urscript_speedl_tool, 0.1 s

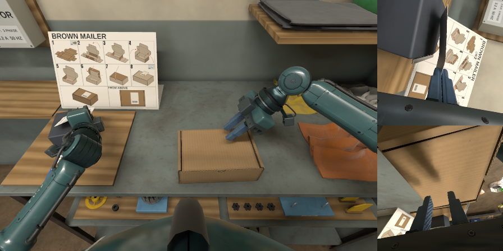R 120 393 357, -57 82 0, 4 2 -100, 28. L -320 385 424, -40 26 88, -11 -96 24, 0. Base. Head 0 46. Camera 514, 0 72 70, 100 0 0

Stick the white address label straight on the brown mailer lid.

speedl(in_tool([0.000, 0.000, 0.000, 0.00, 0.00, 0.00]), a=5) # right
rq_move(190) # right
speedl(in_tool([-0.163, 0.092, -0.089, 0.07, -0.75, 0.24]), a=5) # left
rq_move(255) # left
set_base([0.000, 0.000, 0.00])
set_head([0.00, 0.00])
